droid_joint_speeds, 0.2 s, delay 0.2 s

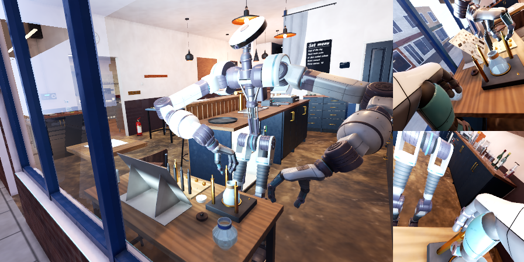R joints 79 25 -97 100 108 -68 -83, 437 82 879, -3 4 -100, -86 51 5, 21, tips 21 37 153, 33 79 155, 9 79 155. L joints 31 74 -43 94 128 -44 -78, 569 431 892, 13 -23 -97, -47 84 -26, 68, tips 21 -14 153, 34 -102 155, 9 -102 154. Torso joints 554. Base. Camera 1310 658 1338, -73 -65 -22, -65 76 -6

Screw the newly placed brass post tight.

[0.22, -0.52, -0.30, -0.14, -0.29, -0.92, -1.49, 0.82, 0.000, 0.000, 0.000, 0.000, 0.000, 0.000, 0.000, 0.000, 0.000, 0.01, 0.01, 0.01, 0.02, 0.00, 0.01, 0.01, 0.43, 0.000, 0.000, 0.000, 0.000, 0.000, 0.000, 0.000, 0.000, 0.000, -0.006, 0.000, 0.000, 0.00]
